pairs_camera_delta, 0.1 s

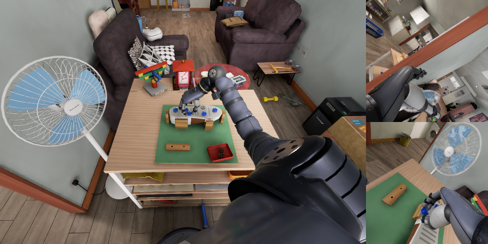R 32 -47 752, 0 66 75, -100 4 -4, 18, tips 15 31 125, 24 63 126, 7 64 125, -10 42 56, -22 42 51. L -581 119 128, 36 -78 51, 93 25 -26, 96, tips 15 12 123, 21 -106 124, 4 -106 125, -13 -107 122, -28 -104 102. Base. Head -37 49. Camera 1467, 0 -66 -75

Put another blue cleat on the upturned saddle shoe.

R: position x=+32 y=-30 z=+28 rotation rx=+0.0 ry=-3.3 rz=-3.8 grip=-15 thumb thumb_x=+1 thumb_y=+13 thumb_z=-3 index index_x=-1 index_y=-7 index_z=-2 middle middle_x=+0 middle_y=-5 middle_z=-2 ring ring_x=+0 ring_y=+0 ring_z=+0 little little_x=+1 little_y=-1 little_z=+0 | L: position x=+0 y=+0 z=+0 | base forward=+0 left=+0 turn_left=+0.0 | head pan=+0.1 tilt=+0.0
